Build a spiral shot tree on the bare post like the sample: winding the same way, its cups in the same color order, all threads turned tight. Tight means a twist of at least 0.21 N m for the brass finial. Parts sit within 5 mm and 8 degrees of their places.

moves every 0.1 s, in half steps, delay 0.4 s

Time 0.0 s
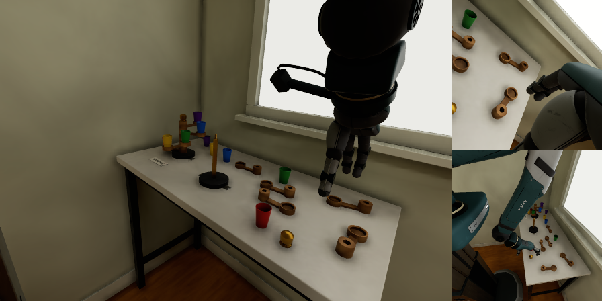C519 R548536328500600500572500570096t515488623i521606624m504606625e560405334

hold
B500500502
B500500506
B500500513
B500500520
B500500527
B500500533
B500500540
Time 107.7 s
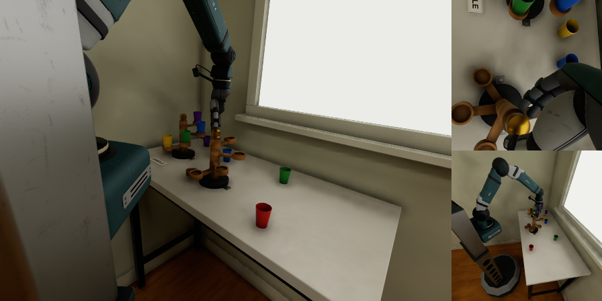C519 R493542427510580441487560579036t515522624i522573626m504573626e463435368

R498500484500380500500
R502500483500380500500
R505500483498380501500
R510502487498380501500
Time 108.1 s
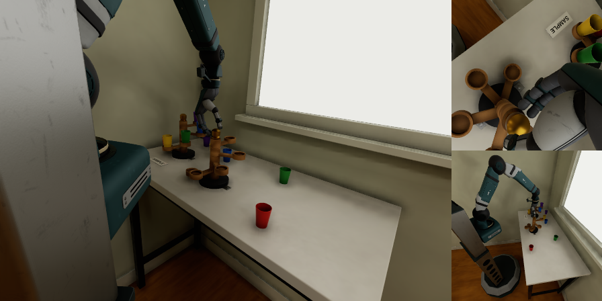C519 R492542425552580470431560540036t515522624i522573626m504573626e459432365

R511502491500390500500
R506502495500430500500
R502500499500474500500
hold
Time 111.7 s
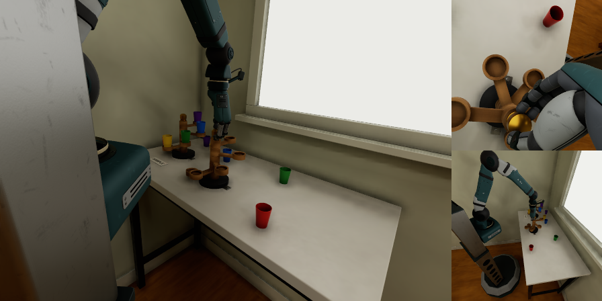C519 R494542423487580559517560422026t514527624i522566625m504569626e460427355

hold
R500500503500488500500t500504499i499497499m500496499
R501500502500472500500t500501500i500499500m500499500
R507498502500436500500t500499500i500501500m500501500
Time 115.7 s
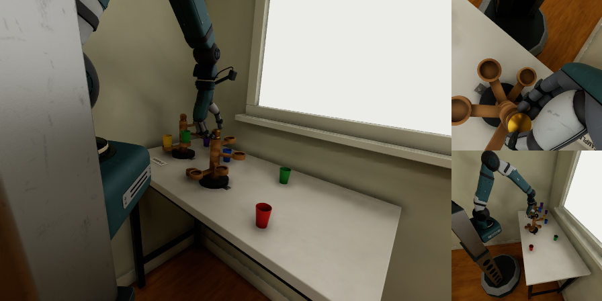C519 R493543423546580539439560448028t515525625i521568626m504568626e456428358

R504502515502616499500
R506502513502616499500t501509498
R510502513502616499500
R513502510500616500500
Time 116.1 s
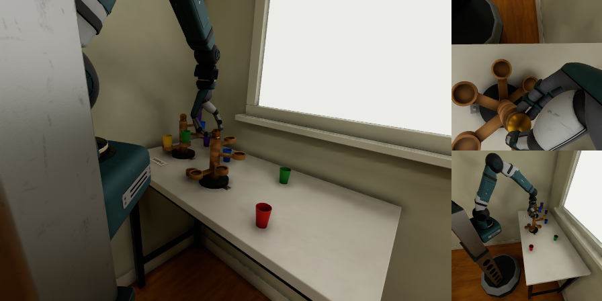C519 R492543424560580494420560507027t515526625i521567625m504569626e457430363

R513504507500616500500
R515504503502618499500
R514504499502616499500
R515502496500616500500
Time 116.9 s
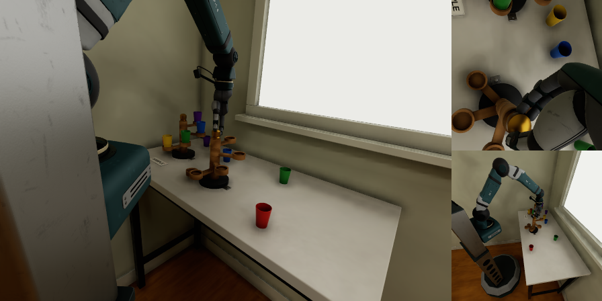C519 R493543426487580442518560578026t514525625i521566625m504568625e464435368

R501504489500588500500
R500504490498574501500
R498504491498562501500
R496504495500538500500
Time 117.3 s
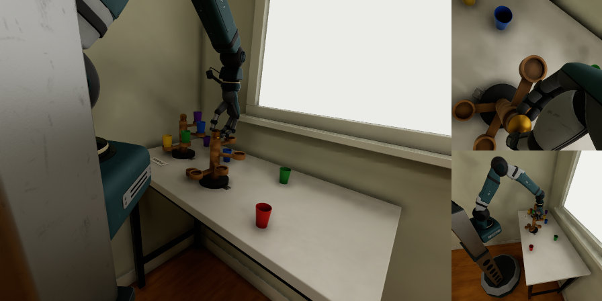C519 R495543426448580471570560539026t514525625i521565625m504567625e466434365

Rt505511498
hold
hold
R495504497498524501500
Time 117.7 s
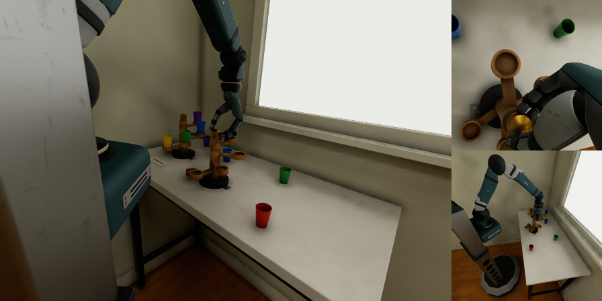C519 R495543425440580500580560500026t513525625i521565625m504568625e465432361

R495504494498544501500
R495504497498534501500
hold
hold
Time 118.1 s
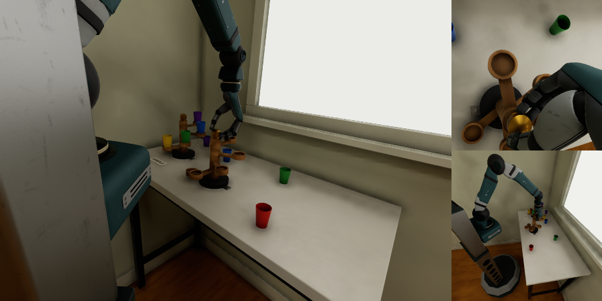C519 R495543425440580503580560497026t513525625i521565625m504568625e465431361

hold
R493504495498524501500
R492504493498544501500
R492504493500534500500
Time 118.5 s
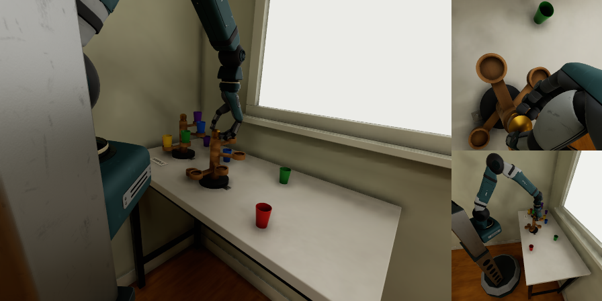C519 R495543425442580515578560481026t514526625i521565625m504568625e464431359

Rt501508498
R493504498498502501500
hold
hold
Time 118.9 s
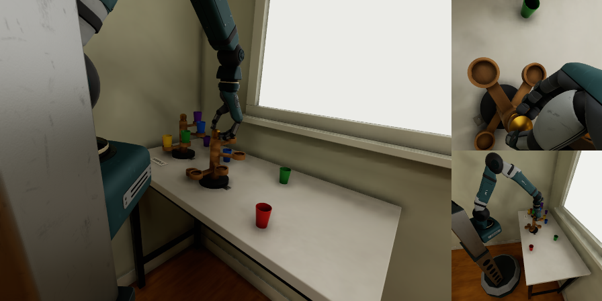C519 R496543425446580526573560467025t515526625i521564625m504569625e464430359

R492504496498524501500
R489504493498542501500
R489504493498532501500
R493504498500512500500
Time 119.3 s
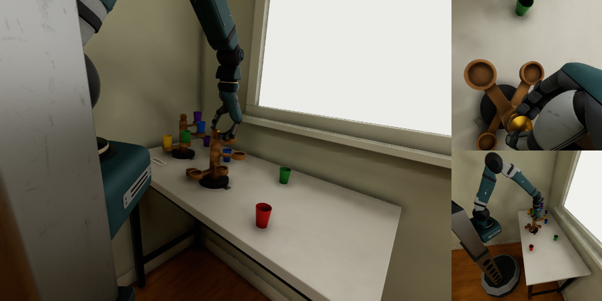C519 R496543425446580527572560465026t515526625i521564625m504569626e463430358

Rt501510498i500495499
hold
R494504499498504501500t501512497i500494498
R493504498498522501500t502513497i499494498m500493498
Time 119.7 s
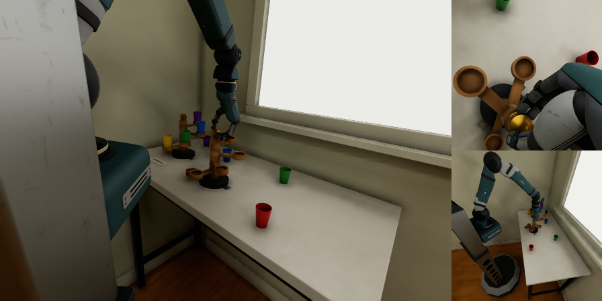C519 R495543424453580538563560451026t514526624i521565625m504569626e463429357

R492504496500540500500t502515497i499494498
R492504496500530500500
R492504499498512501500t504517496i499493498m501492498
hold
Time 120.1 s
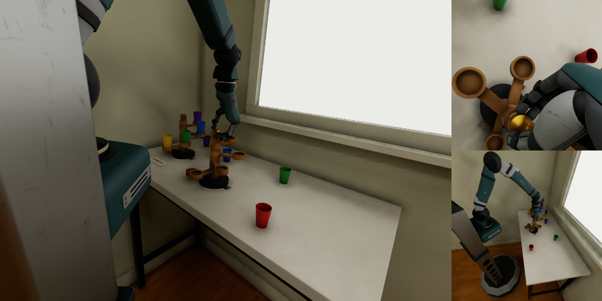C519 R495543424454580539561560448025t514526624i522564625m504568625e462429357

Rt505518495i499491497m500490497
R493504501500498500500t504514496i499493498m500493498
R493504501500488500500t501505499i500498499m500497499
R496502501500480500500t500499500i500501500m500501500
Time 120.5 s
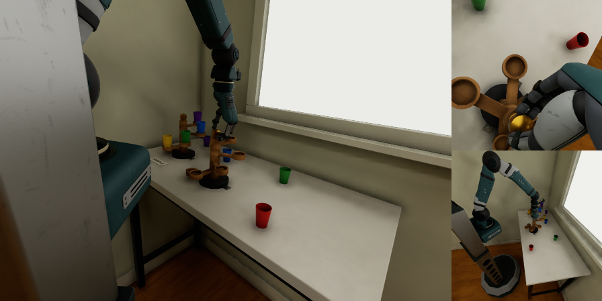C519 R495543424462580547551560438025t512527624i521564625m504569626e462428356

R496502501t500496500i500503500m500503500
R494500499498494501500t499495500i500505500m500505500
R496498498t501494500i500507500m500506500
R502498499500492500500t502497500i499506500m500501500
R505498503502456499500i499504500
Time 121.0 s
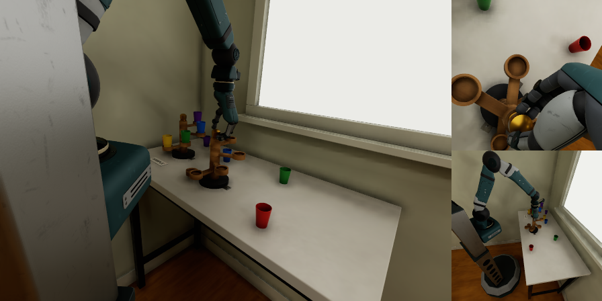C519 R495543424459580544555560442026t513526624i522565625m504569626e462429356

R507498509500416500500i500501500
R506498513500396500500
R502500516500392500500i500499500
R498500517502390499500
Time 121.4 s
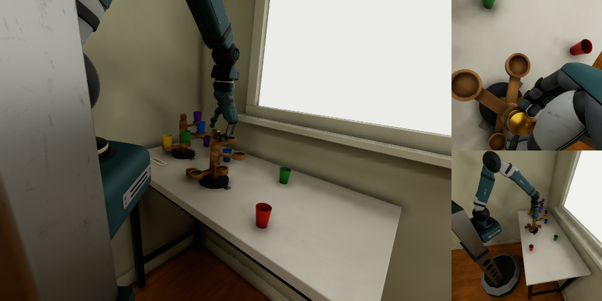C519 R495543424457580542557560444038t514521624i522572625m504575626e462429356

R496500514500390500500
R490500510500392500500
R489502509500398500500
R492502503500436500500
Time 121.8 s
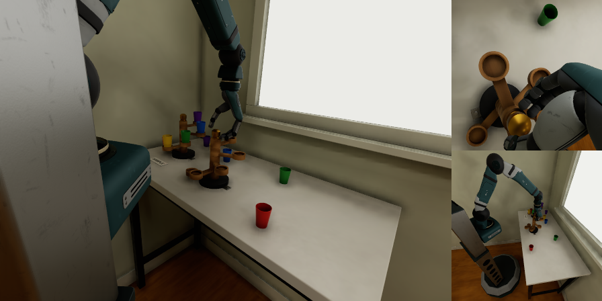C519 R495542425440580505580560493038t515521624i521573625m504573626e465431360

R498500501500476500500
hold
hold
R498502501t501505500i500496500m500494500
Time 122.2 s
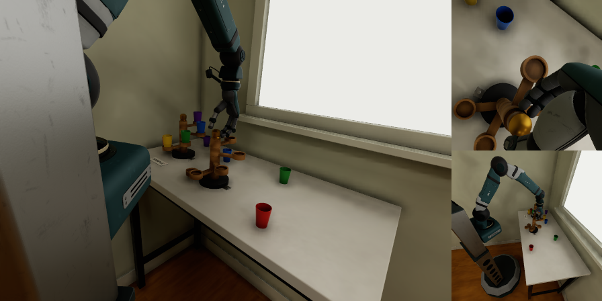C519 R494542426454580461561560551037t515521624i521572625m504573626e466434365

hold
R498502501t500505500i500496500m500494499
R500504500t500504500i500496500m500499499
Rt500501500i500496500
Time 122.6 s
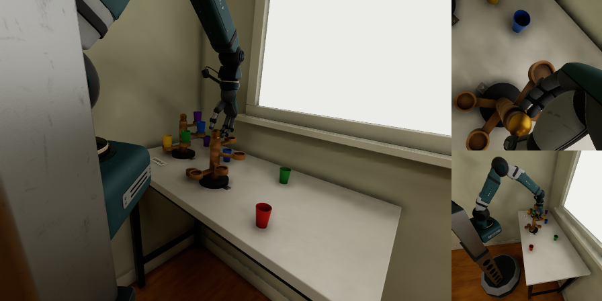C519 R494542426458580457555560558037t515521624i521572625m504573626e466435365

R499502498500508500500t500499500i500496500
R503502495500548500500i500499500
R507502489500588500500t501514497i500494498m500496499
R506502488500598500500t501512497i500495498m500496499
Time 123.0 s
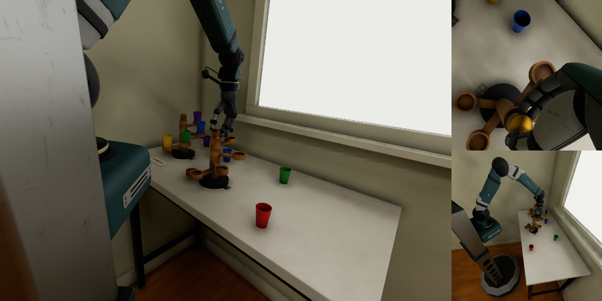C519 R494543426458580457555560558028t515525625i521567625m504569625e466435366

R504500486500588500500t501508498i500498499m500497499
R502502486498574501500t502508498m500496499
R500502490498562501500t502509498i499497499
R499502496498538501500t501510498i499495499
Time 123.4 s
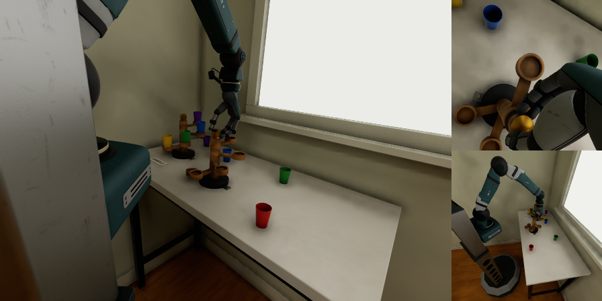C519 R494543426444580478574560530027t515526624i522565625m504570625e466434364

hold
R499502498t503512497i499494499m500495499
hold
R498502497500506500500t504514497i499493498
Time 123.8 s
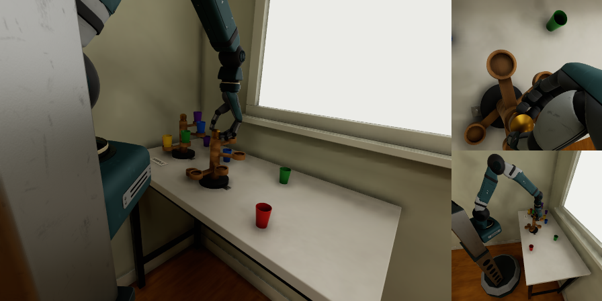C519 R495543426440580507579560491026t513526624i522565624m504570625e465431361

R497502492500538500500t504515497m500494499
R497502490498566501500t504516496i499492498
R497502490498552501500t505517495m500493498
R495502494498522501500t505518495i499492497
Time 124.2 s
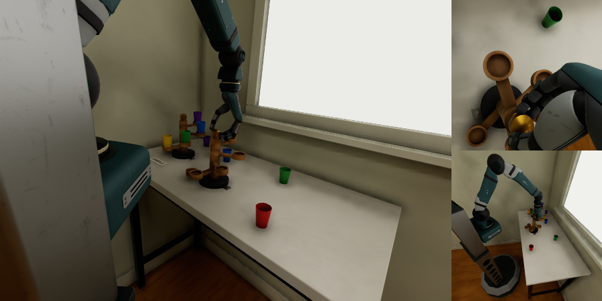C519 R495543426441580509579560488026t513526624i521564625m504570625e465431360

hold
Rt505520495i499490497m500491498
R495502497498498501500t504515496i499493498m500493498
R496502498498490501500t501505499i500497499m500498499
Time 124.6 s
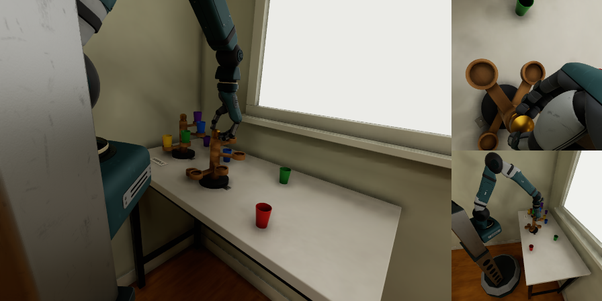C519 R495543425447580529571560464025t512527624i522563625m504570625e463430358

R496500498498482501500t500499500i500501500m500501500
R496500498498484501500t500497500i500503500m500504500
R496498498t499496500i500504500m500505500
R499498498
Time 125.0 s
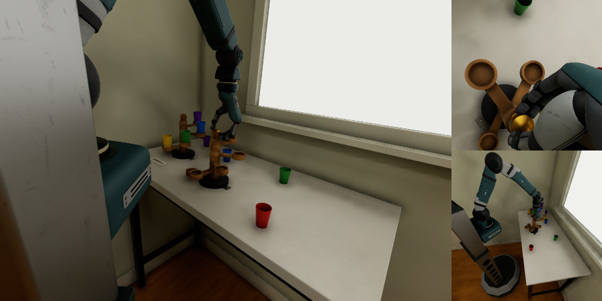C519 R495543425447580528571560464025t513527624i522564625m505570625e463430358

R502496499500494500500i499502500m500499500
R504496505500456500500
R502496512500416500500
R500500516500394500500
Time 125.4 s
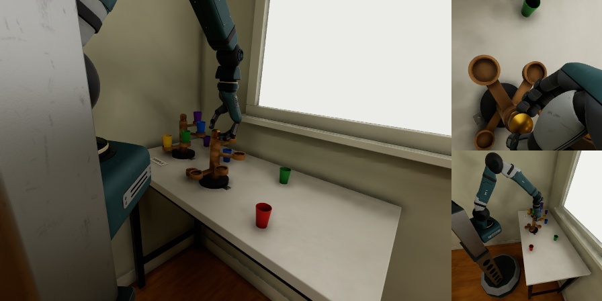C519 R495543425444580523574560470033t513523624i522568625m505574625e464430358

R497500515500390500500
R492500512500390500500t501499500i500502500
R489502509500398500500t502499500i500503500
R492502503500436500500
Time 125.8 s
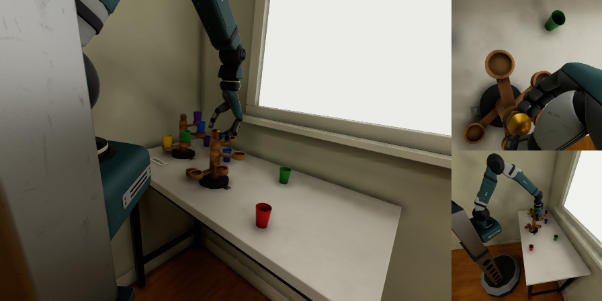C519 R495542425440580499580560501034t513522624i521569625m505573625e465431360

hold
hold
R500500500500500500500t501500500
hold
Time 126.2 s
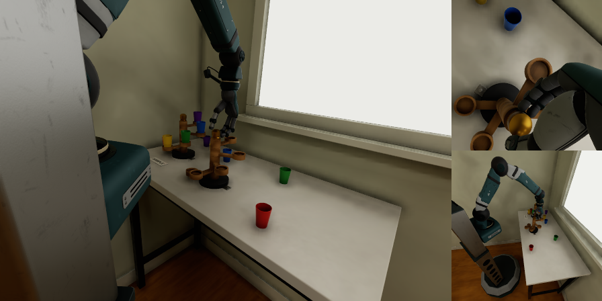C519 R494543426457580458558560555035t514521624i521571625m505573625e466434365

Rt501505500i500497500m499495500
R500502500
Ri500497501m500495500
R498502501t500504500i500497501m501500500
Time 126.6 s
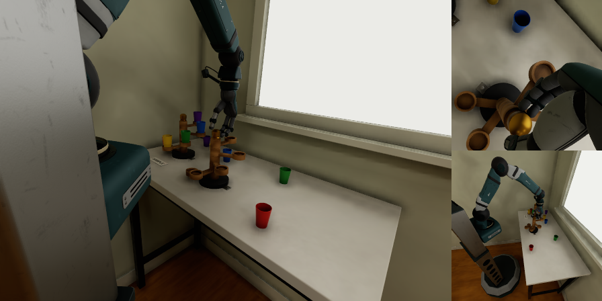C519 R494542426458580457555560558036t515521624i521572625m505573625e466434365

R497504500t500499500i500496500m500501500
Ri500494500
R500504500500508500500t499500500i500499500
R503502495500548500500t500508499i500495499m500497500
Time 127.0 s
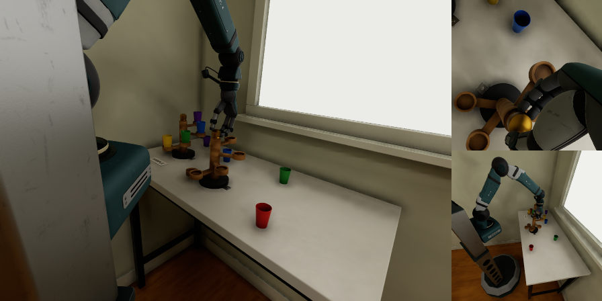C519 R494543426458580457555560558028t516525624i521569625m504569625e466435366

R507502489500588500500m500497499
R508500488500598500500t501509498m500496499
R506502488500588500500t502509498i499495499
R503502488498574501500t503511497m500494498
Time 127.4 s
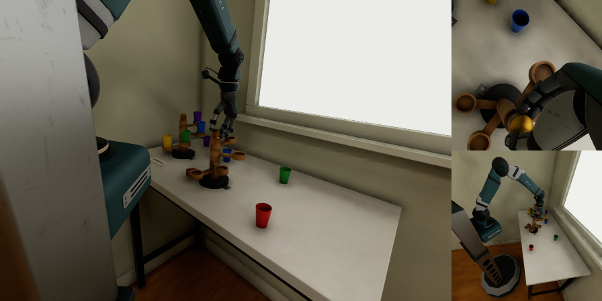C519 R494543426456580459559560554029t515524624i521566626m504570625e466435366

R500502487498562501500t503512497i499495498m500493498
R498502488498538501500t502513497i499495498m500492498
Rt502513497i499495498
Rt501515496i499494498
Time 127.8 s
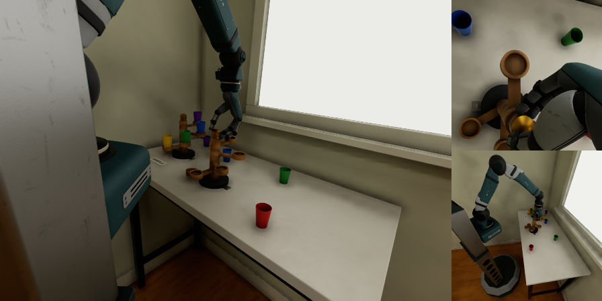C519 R495543426441580496580560507026t514526624i522563625m504571626e465432362

hold
R496500495498506501500t501517496i499492498m500492498
R495500491498538501500t501518495
R496502488498568501500
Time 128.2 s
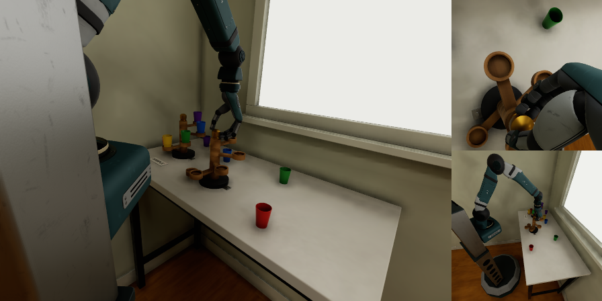C519 R495543426441580509579560489025t516526624i522563625m504570625e465431360

R496502488498554501500t503519494i499491497m501490497
Rt504520494
Rt505521494i499491497m500489497
Rt505523493i498490497
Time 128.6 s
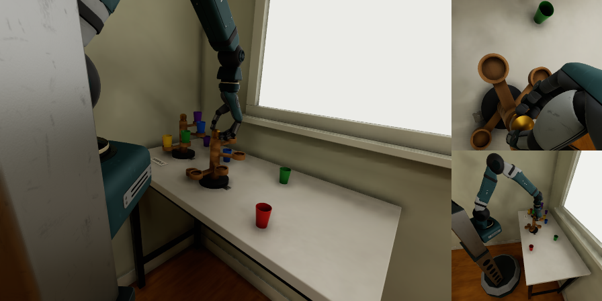C519 R495543426443580520576560475024t514527624i522562625m504570625e464431359

Rt504518495i499492497m500491497
R495500497498490501500t501506499i499497499m500497499
R495500497498480501500t500499500i500501500m500501500
R495498497498484501500t500497500i500503500m500503500
R496498495t499495500i500505500m500506500
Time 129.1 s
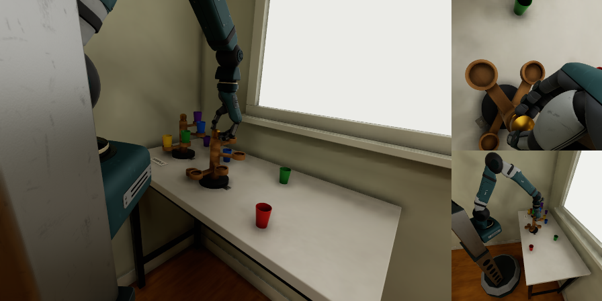C519 R495543426447580529571560463024t514527624i522562625m505570625e463430358

R499498496t500494500i499508500
R502496499500492500500t500496500i499508500m499500500
R502496506500456500500t501499500i498507500m499497500
R502496512500416500500i499502500
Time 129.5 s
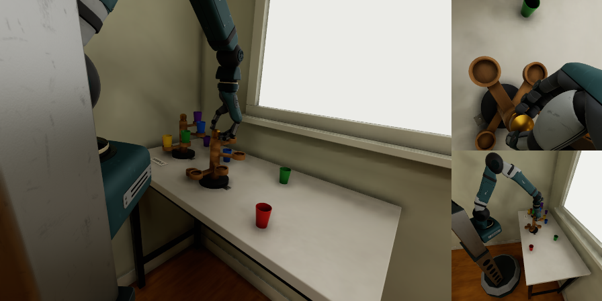C519 R495543425445580524574560469028t515525625i523564625m505571625e464430358

R500500516500396500500i500499500
R497500515500392500500
R492500512500390500500i500499500
R489502509500398500500
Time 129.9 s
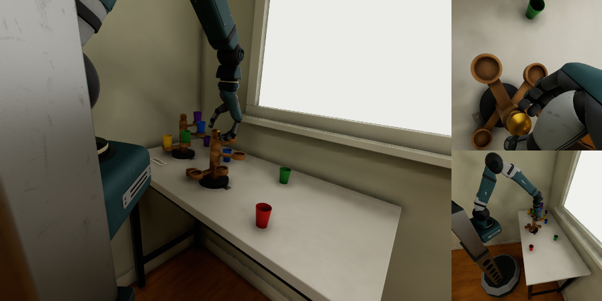C519 R495542425442580516577560479038t514521624i521574625m504574625e464430359

R494502505500436500500
R498500501500476500500
hold
hold
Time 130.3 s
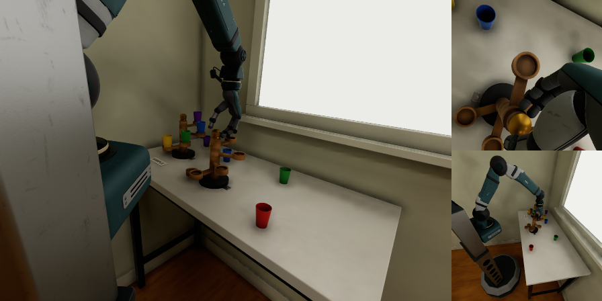C519 R494542426448580470569560540037t515521624i521573625m504573625e466434364

R498502501t500505500i500496500m500495500
hold
R498502501t500505500i500496500m500495500
R500502500t500505500i500496500m500499500
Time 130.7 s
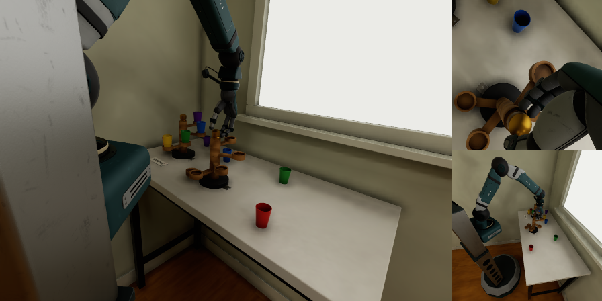C519 R494542426458580457555560558037t515521624i521573625m504573625e466434365

R499504498t500500499i500496501
Ri500496500
Rt500502500i500499500m500498500
R499502498500506500500t501510499i500497499m500497499
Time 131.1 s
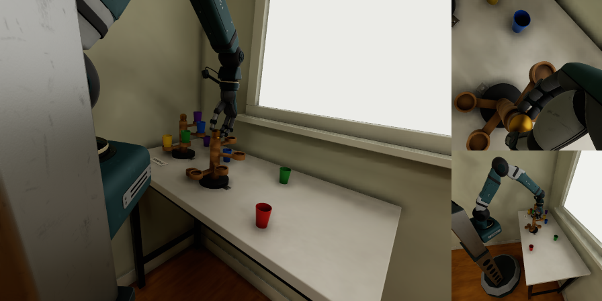C519 R494543426458580457555560558029t515525625i521569625m504569626e466435366

R503502495500546500500t501510499
R507502489500590500500i500497499m501497499
R507502489500600500500t502510498i500496499m501496499
R504502489500588500500t503511498m500495499
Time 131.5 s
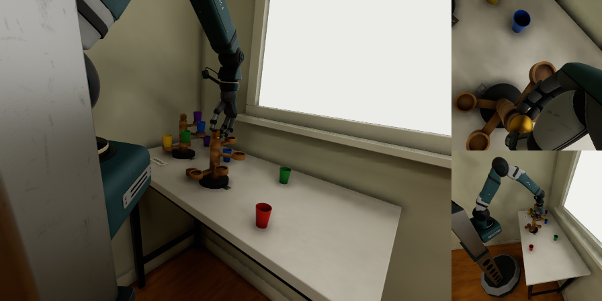C519 R494543426458580457556560557028t515525624i521566626m504569626e466435366

R501502489498574501500t504512497m500494498
R500504487498562501500
R498504491498538501500t503513497i499496499m500492498
R496502495498516501500
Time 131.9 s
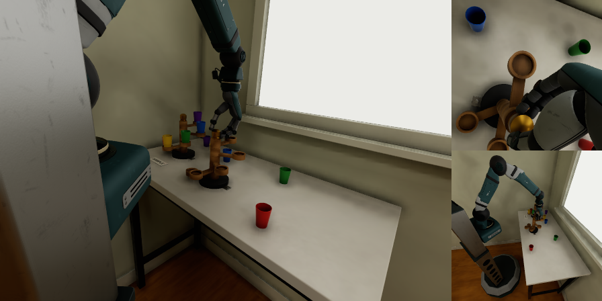C519 R495543426442580487578560518026t514526625i522565625m505570626e466433363

Rt502515496i499494498m500492498
Rt503516496
R498502497500506500500t503517496i499493498
R497502492498538501500t503518495i499492498m500491498
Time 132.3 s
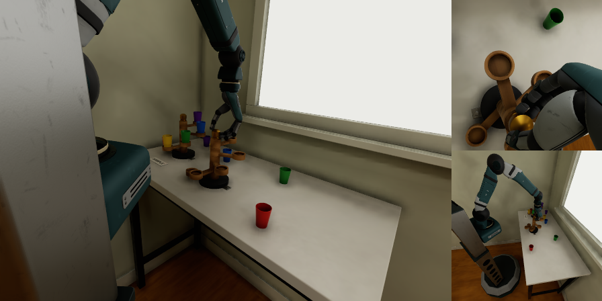C519 R495543426441580509579560490026t515527625i522564625m505570625e465431360

R497502490498568501500t504519494i499492497m500491497
R495504491498554501500
Rt505521494i499491497m500489497
hold
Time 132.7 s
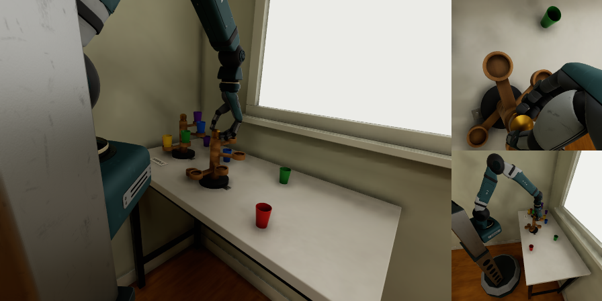C519 R495543426441580512579560486025t514527625i522564625m505570626e464431360

Rt506523493i499491497
R496502495498500501500t505518495i499493498m499491498
R495502497498490501500t502506499i500498499m500497499
R495500497498482501500t500499500i500501500m500501500
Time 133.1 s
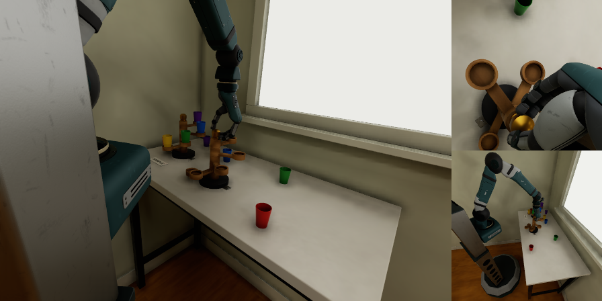C519 R495543425447580529571560463024t514527624i522563625m505570625e463430358

R496500498498486501500t499497500i500503500m500503500
R498500497t499495500i500505500m500506500
R499498496t499490500i499511501m500509500
R502496499502496499500t501492500i499512501m499504500
R500498503509468493500t501495500i499509500m499500500
